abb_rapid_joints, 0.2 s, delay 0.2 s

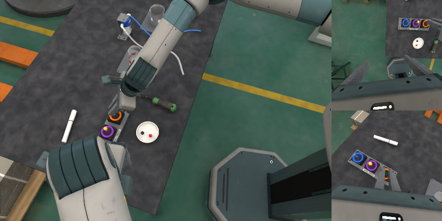R joints 87 25 -109 88 -121 53 -114, 772 -100 78, 49 11 -86, 21 -98 0, 13. L joints 104 37 -96 95 -79 91 -122, 632 201 289, 0 0 -100, 0 -100 0, 128. Torso joints 788. Camera 517 251 846, 7 -44 -89, -99 -15 0
T_ROB_R: MoveAbsJ [87.0,25.3,-109.0,87.6,-121.3,53.0,-114.4], vmax, fine, tool0;
T_ROB_R: g_MoveTo 12.6;
T_ROB_L: MoveAbsJ [104.0,36.7,-96.3,95.4,-78.8,91.0,-121.8], vmax, fine, tool0;
T_ROB_L: g_MoveTo 128.0;
Set_torso [787.8];

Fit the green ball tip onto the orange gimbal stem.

T_ROB_R: MoveAbsJ [85.5,21.0,-107.7,85.2,-124.4,63.3,-96.3], vmax, fine, tool0;
T_ROB_R: g_MoveTo 0.0;
T_ROB_L: MoveAbsJ [104.0,36.6,-96.3,95.1,-78.7,91.1,-121.9], vmax, fine, tool0;
